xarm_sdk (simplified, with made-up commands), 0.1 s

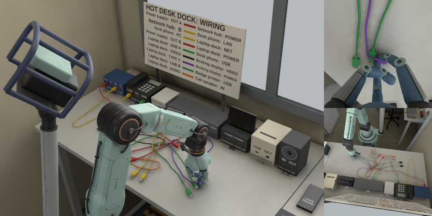R 400 -67 17, 0 -4 -100, 72 -70 3, 19, tips 0 28 102, 12 4 148, -11 3 148. Base. Camera -501 -759 1179, 59 56 -58, 65 -76 -7
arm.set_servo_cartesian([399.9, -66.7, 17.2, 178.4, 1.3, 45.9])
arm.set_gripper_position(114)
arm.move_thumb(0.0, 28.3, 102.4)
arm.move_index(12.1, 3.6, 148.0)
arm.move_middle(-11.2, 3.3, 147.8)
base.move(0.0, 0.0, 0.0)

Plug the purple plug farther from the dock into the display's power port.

arm.set_servo_cartesian([399.8, -66.6, 17.0, 178.4, 1.3, 45.9])
arm.set_gripper_position(102)
arm.move_thumb(0.0, 28.4, 101.7)
arm.move_index(-10.5, 2.7, 137.0)
arm.move_middle(10.8, 0.5, 135.9)
base.move(0.0, 0.1, 0.0)
